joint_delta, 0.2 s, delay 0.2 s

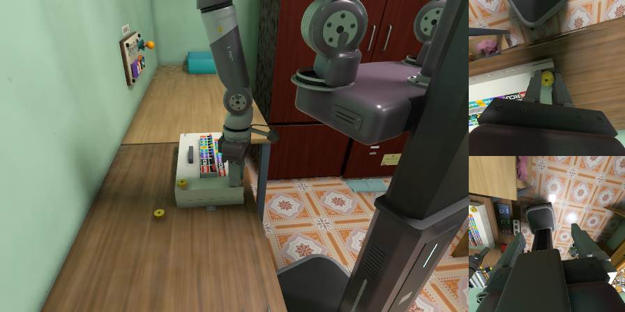R joints -8 17 -8 123 0 48 8, 388 -144 370, 0 0 -100, 0 -100 0, 94. L joints 60 19 68 107 1 -14 -16, 148 344 75, -1 -1 -100, -71 70 0, 24. Torso joints 824. Base. Camera -372 630 502, 75 -40 -52, -46 -89 2

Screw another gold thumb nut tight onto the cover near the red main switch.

L503504494506495495047476 B500500500
